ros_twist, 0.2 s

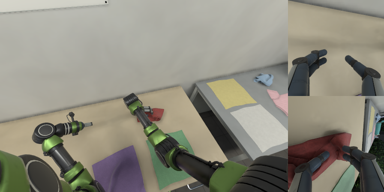R 554 -36 820, 15 -73 -67, 13 -65 74, 32, tips 0 -25 146, 12 24 147, -12 24 147. L 419 371 900, 46 0 -89, 22 -97 12, 45, tips 0 32 146, 12 -31 147, -12 -31 146. Base. Head 0 52. Camera 109 2 1598, 62 0 -78, 0 -100 0

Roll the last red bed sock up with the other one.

right_twist: {linear: {x: -0.006, y: 0.036, z: 0.018}, angular: {x: 0.19, y: 0.02, z: 0.00}}
right_gripper: {position: 0.032}
right_thumb: {thumb_x: 0.000, thumb_y: 0.000, thumb_z: 0.000}
right_index: {index_x: 0.000, index_y: 0.000, index_z: 0.000}
right_middle: {middle_x: 0.000, middle_y: 0.000, middle_z: 0.000}
left_twist: {linear: {x: 0.000, y: 0.000, z: 0.000}, angular: {x: 0.00, y: 0.00, z: 0.00}}
left_gripper: {position: 0.045}
left_thumb: {thumb_x: 0.000, thumb_y: 0.000, thumb_z: 0.000}
left_index: {index_x: 0.000, index_y: 0.000, index_z: 0.000}
left_middle: {middle_x: 0.000, middle_y: 0.000, middle_z: 0.000}
cmd_vel: {linear: {x: 0.000, y: 0.000}, angular: {z: 0.00}}
head: {pan: 0.00, tilt: 0.00}
